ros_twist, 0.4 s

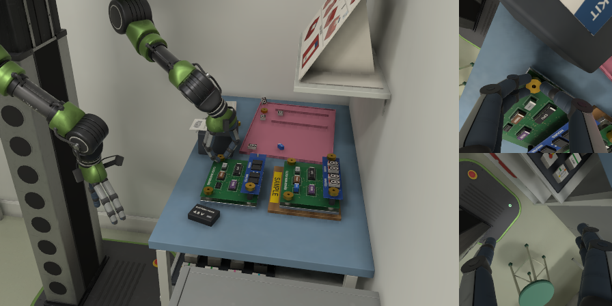R 147 -205 783, 26 -13 -96, 70 -65 28, 126, tips 0 -75 146, 12 74 147, -12 74 147. L 415 26 842, 0 0 -100, 87 50 0, 12, tips 0 15 144, 12 -15 146, -12 -14 146. Base. Camera 600 -1062 1503, -13 85 -51, 99 15 2

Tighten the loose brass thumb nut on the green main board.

right_twist: {linear: {x: 0.000, y: 0.000, z: 0.000}, angular: {x: 0.00, y: 0.00, z: 0.00}}
right_gripper: {position: 0.126}
right_thumb: {thumb_x: 0.000, thumb_y: 0.000, thumb_z: 0.000}
right_index: {index_x: 0.000, index_y: 0.000, index_z: 0.000}
right_middle: {middle_x: 0.000, middle_y: 0.000, middle_z: 0.000}
left_twist: {linear: {x: -0.001, y: -0.002, z: 0.000}, angular: {x: 0.00, y: 0.01, z: -0.24}}
left_gripper: {position: 0.000}
left_thumb: {thumb_x: 0.000, thumb_y: 0.000, thumb_z: 0.000}
left_index: {index_x: 0.000, index_y: 0.004, index_z: -0.005}
left_middle: {middle_x: 0.000, middle_y: 0.000, middle_z: 0.000}
cmd_vel: {linear: {x: 0.000, y: 0.000}, angular: {z: 0.000}}
